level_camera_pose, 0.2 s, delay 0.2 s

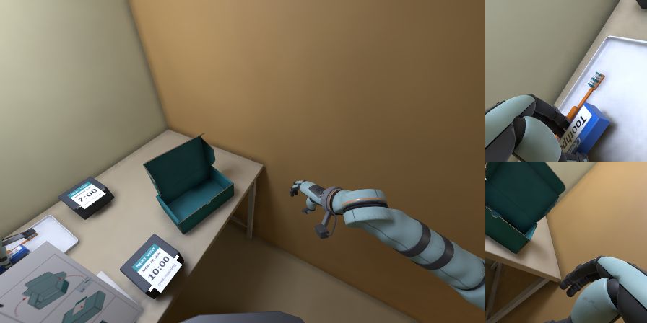R 168 461 314, -10 97 22, -41 -24 88, 43, tips 12 11 104, 18 67 106, 3 67 106. L -711 602 196, -10 97 -20, 90 0 -44, 26, tips 13 -19 104, 18 -57 106, 3 -57 105. Base. Head -2 40. Camera 1441, 0 69 72, 100 0 0
R542615328490597522459476588043t500500500i500500500m500500500 L322650299490597480590500456026t500500500i500500500m500500500 B500500500 E500500

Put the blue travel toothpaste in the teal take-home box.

Rt500500501 L322646299490597480590500456011t501489498i500508498m500504499
